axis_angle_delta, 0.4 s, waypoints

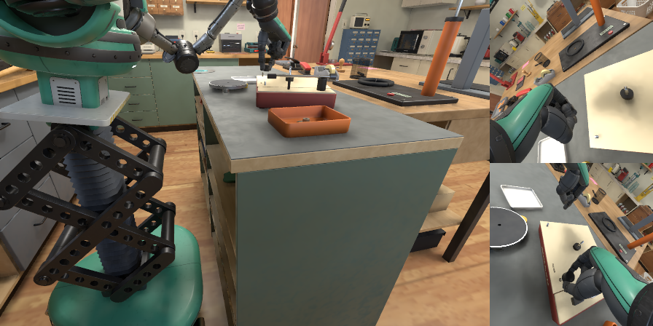R 487 74 972, -13 3 -99, 83 55 -9, 9, tips 16 31 124, 15 64 125, 7 45 62, -10 43 56, -22 42 51. L 579 265 996, -1 0 -100, -99 -12 1, 0, tips 24 -46 83, 17 -53 126, 6 -44 76, -10 -40 71, -23 -38 64. Base. Camera 233 -687 1057, 21 86 -47, 97 -24 1

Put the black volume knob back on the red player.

right position: 0.0 0.1 -1.7; rotation: -0.36 -0.93 0.00 2.2; gripper: 0.0; thumb: 0.1 1.6 -0.5; index: 0.2 -1.4 -0.4; middle: 0.0 0.0 0.0; ring: 0.0 0.0 0.0; little: 0.0 0.0 0.0
left thumb: -0.3 0.2 -0.2; index: 0.0 0.4 -0.1; middle: 0.0 0.0 -0.1; ring: 0.0 0.0 -0.4; little: 0.0 0.0 -0.4
base: 0.0 0.0 0.0
